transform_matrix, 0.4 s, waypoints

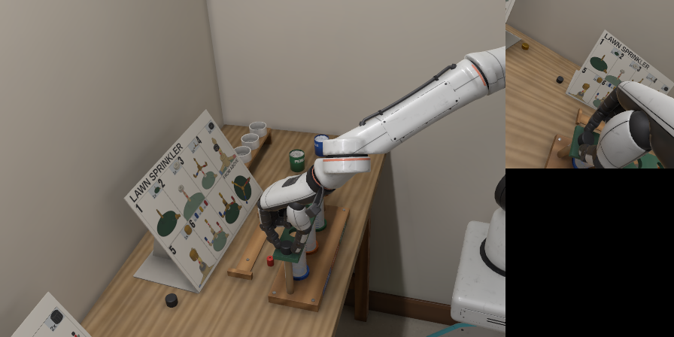R 537 288 175, 1 0 -100, 99 -14 0, 8, tips 17 46 176, 23 86 178, 9 64 90, -14 60 81, -31 59 72. Base. Camera 147 1163 1046, 38 -73 -57, -91 -40 -9
matrix: 0.143 0.990 0.006 0.537 0.990 -0.143 0.004 0.288 0.005 0.005 -1.000 0.175; gripper: 0.008; thumb: 0.017 0.046 0.176; index: 0.023 0.086 0.178; middle: 0.009 0.064 0.090; ring: -0.014 0.060 0.081; little: -0.031 0.059 0.072
base: 0.000 0.000 0.000

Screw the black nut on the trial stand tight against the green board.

matrix: 0.200 0.980 0.003 0.536 0.980 -0.200 -0.002 0.286 -0.001 0.003 -1.000 0.176; gripper: 0.000; thumb: 0.026 0.073 0.167; index: 0.027 0.061 0.168; middle: 0.009 0.064 0.089; ring: -0.015 0.061 0.080; little: -0.030 0.059 0.073
